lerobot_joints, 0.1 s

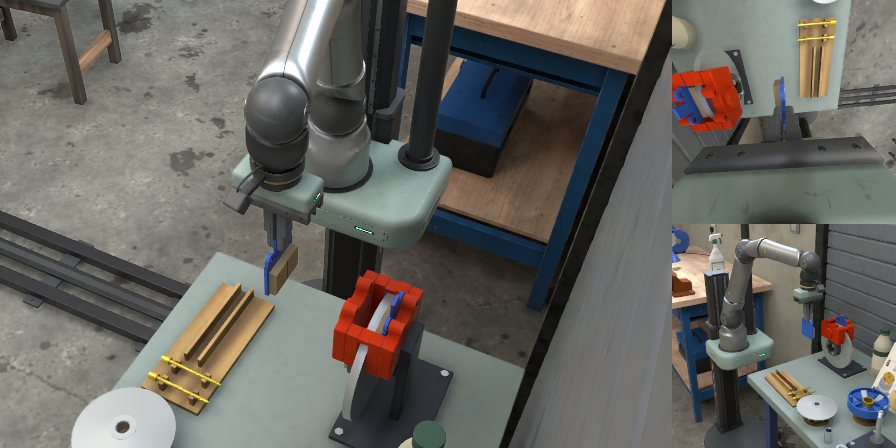R joints -15 16 -1 79 0 86 15, 524 123 285, 0 0 -100, -2 -100 0, 4. Torso joints 504. Camera 1188 472 1096, -64 -26 -72, -41 91 4
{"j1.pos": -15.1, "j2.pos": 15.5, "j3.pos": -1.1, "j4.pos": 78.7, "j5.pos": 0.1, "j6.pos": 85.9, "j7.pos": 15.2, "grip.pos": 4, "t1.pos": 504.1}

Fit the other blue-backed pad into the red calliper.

{"j1.pos": -18.2, "j2.pos": 18.2, "j3.pos": 0.3, "j4.pos": 69.3, "j5.pos": -0.2, "j6.pos": 92.7, "j7.pos": 19.3, "grip.pos": 0, "t1.pos": 504.1}
